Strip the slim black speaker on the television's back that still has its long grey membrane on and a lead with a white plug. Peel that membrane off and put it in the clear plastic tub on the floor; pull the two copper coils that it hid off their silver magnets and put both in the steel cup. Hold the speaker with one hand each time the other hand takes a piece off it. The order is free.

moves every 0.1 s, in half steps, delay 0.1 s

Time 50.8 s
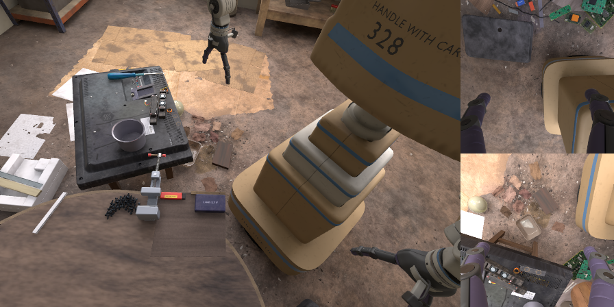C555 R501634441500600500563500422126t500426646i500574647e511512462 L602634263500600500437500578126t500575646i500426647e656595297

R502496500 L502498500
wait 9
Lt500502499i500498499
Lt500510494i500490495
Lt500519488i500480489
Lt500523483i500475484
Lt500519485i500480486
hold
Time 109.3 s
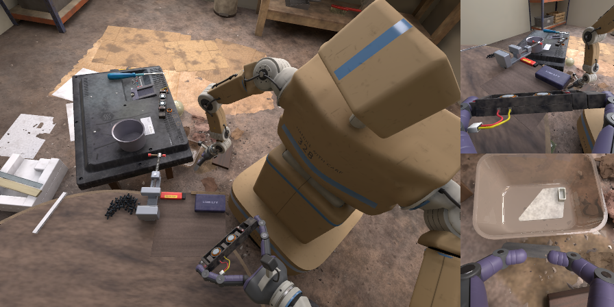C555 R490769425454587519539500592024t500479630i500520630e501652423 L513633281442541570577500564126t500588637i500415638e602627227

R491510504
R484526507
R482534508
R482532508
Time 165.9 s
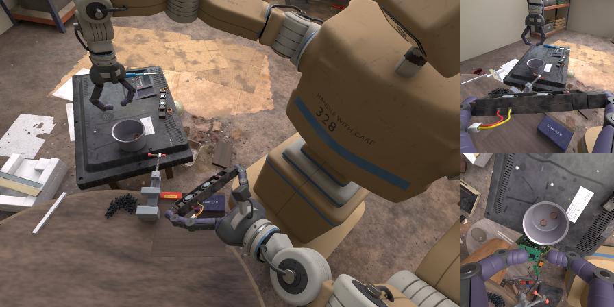C555 R426634380499599484574511567023t500480630i500519631e478559406 L497606300442541571577499564126t500588637i500415638e586599248

hold
R522496485495508497500t500490502i500510500
R540496468489520493500e504498542
R559494452484530490500e506498561
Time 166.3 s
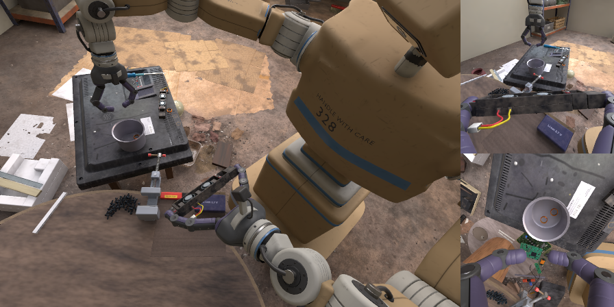C555 R428634377500598482577512563031t500476631i500523631e478559408 L497606300442541571577499564126t500588637i500415638e586599248

R574492437478538487500t500497499e512504564
R585492428473544483500e514518565
R592492423472546481500e513526559
R591486421476546478500
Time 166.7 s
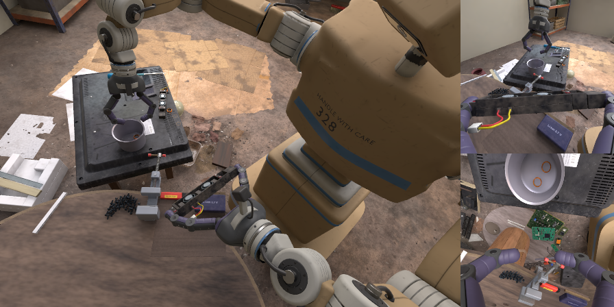C555 R443633363501594466592512537042t500470631i500529631e481560423 L497606300442541571577500564126t500588637i500415638e586599248

R591478419480544473500
R584464423489540467500
R582452423499536461500
R576440423506532456500
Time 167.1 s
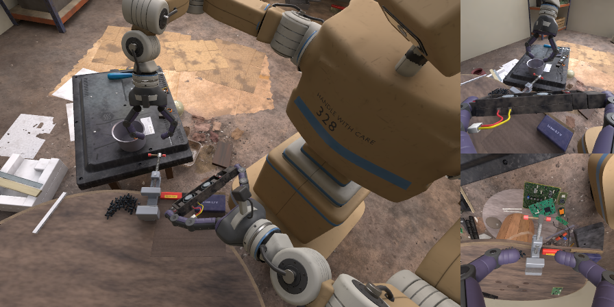C555 R461627345507589455600495505042t500470630i500529631e482563427 L497606301442541571577500564126t500588637i500415638e586599248

R569436424511530453500e485464416
R566436421516530450500e492452404
R562440422518530449500e501452400
R556442421520530451500e505460399
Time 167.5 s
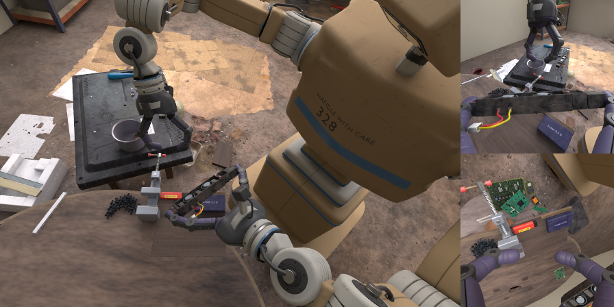C555 R476615329528587459590462480042t500470630i500529631e479555410 L497606300442541571577499564126t500588637i500415638e586599248

R551446422519530453500e513468400
R551448424521530454500e518476399
R550452426519530455500e523484411
R546472435515524464500e518500430
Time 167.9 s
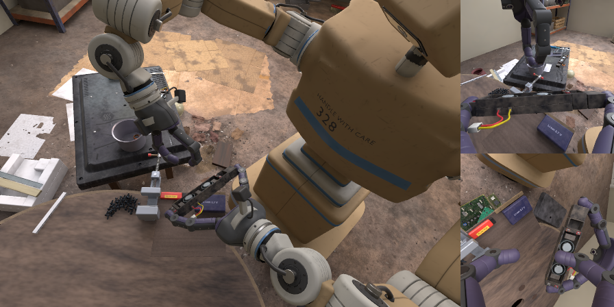C555 R487603311549579463564439454042t500470630i500529631e482547389 L497606300442541571577500564126t500588637i500415638e586599248

R541494446510516476500
R532510460505510487500
R524520475
R521526482
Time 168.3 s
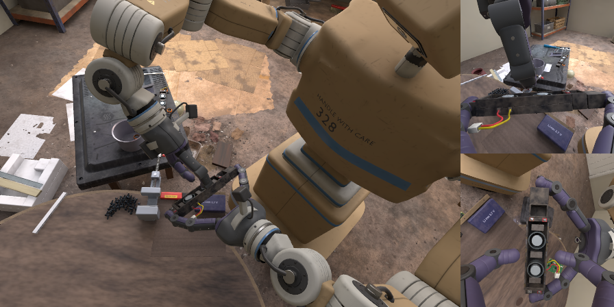C555 R495603300557573463549433443042t500470630i500529631e484549378 L497606300442541571577500564126t500588637i500415638e586599248

R518524486498500500500
R512512491
hold
R503498503
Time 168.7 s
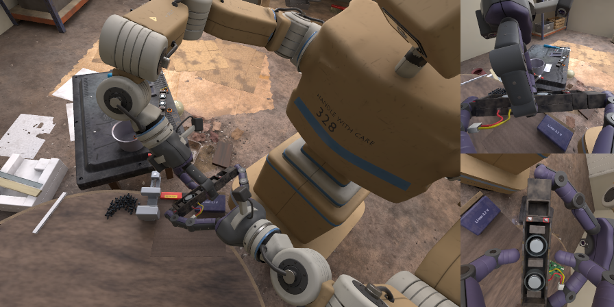C555 R497607297557573462548433444042t500470630i500529631e483553376 L497606300442541571577500564126t500588637i500415638e586599248

hold
hold
Rt500508500i500495500
hold
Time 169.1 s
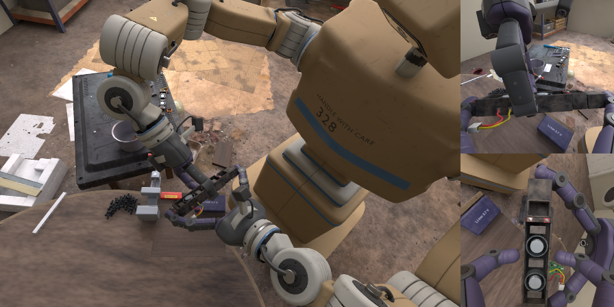C555 R497607298557573462548433444042t500470630i500529631e483553376 L497606300442541571577500564126t500588637i500415638e586599248

Ri500495500
Rt500498499i500494499
Ri500495499
Ri500495500
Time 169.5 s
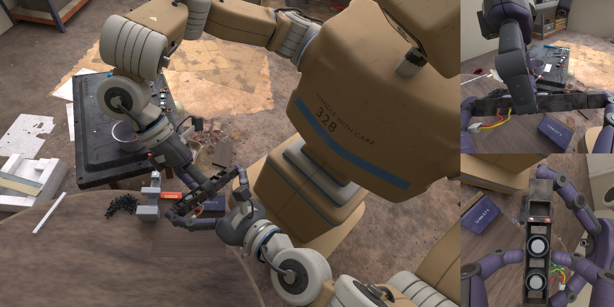C555 R497607298557573462548433444031t500476630i500523631e483553376 L497606300442541571577500564126t500588637i500415638e586599248

Rt500502499i500495498
Rt500511496i500484492
Rt500518492i500475484
Rt500518491i500473482
Rt500519490i500472481
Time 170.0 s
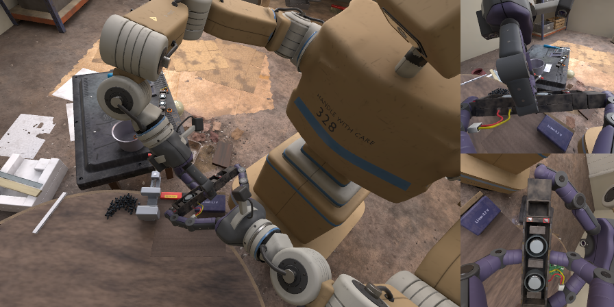C555 R497607298557573462548433444026t500477629i500520630e483553376 L497606301442541571577500564126t500588637i500415638e586599248

Rt500519490
hold
Ri500471481
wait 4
R503498503
hold
hold
hold
